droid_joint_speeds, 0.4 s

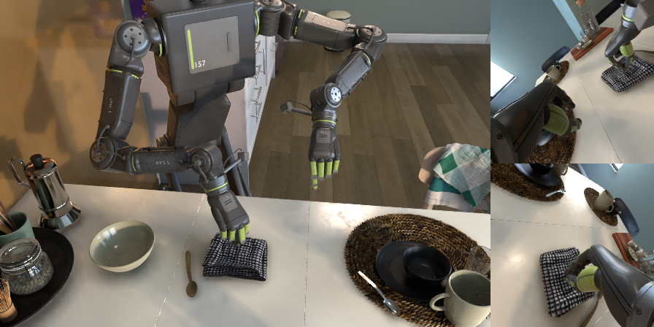R joints 30 29 -43 101 23 -76 35, 498 -139 64, -8 -2 -100, 98 16 -8, 0, tips 15 44 124, 23 53 126, 6 53 124, -10 41 60, -22 41 54. L joints 75 46 -94 109 -138 41 -133, 511 88 165, 15 -11 -98, -80 58 -18, 13, tips 15 -27 125, 15 -67 126, 6 -43 75, -10 -41 66, -21 -39 60. Torso joints 447. Camera 1182 -426 814, -74 35 -58, 45 89 -4

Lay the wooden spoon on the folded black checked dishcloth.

[0.02, 0.30, 0.05, 0.07, 0.47, 0.29, -0.56, 0.75, -0.001, -0.047, 0.003, 0.001, 0.033, 0.003, 0.001, 0.035, 0.003, 0.000, -0.005, 0.010, -0.001, 0.000, 0.008, 0.00, 0.00, 0.00, 0.00, 0.00, 0.00, 0.00, 0.86, 0.000, 0.000, 0.000, 0.000, 0.000, 0.000, 0.000, 0.000, 0.000, 0.000, 0.000, 0.000, 0.000, 0.000, 0.000, 0.000]
